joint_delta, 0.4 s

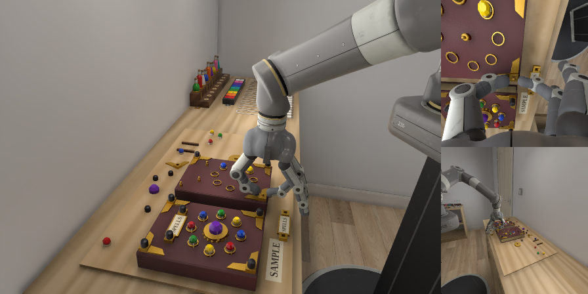R joints -49 66 -71 130 62 71 113, 455 -76 65, 0 0 -100, -90 44 0, 15, tips 0 -22 159, 30 95 176, 0 16 161, -30 95 177. Torso joints 797. Base. Camera 707 467 502, -22 -85 -47, -97 24 3

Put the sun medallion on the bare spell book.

R569460462481426515458534t500484501i500526483m500519500r500525484 B500500500
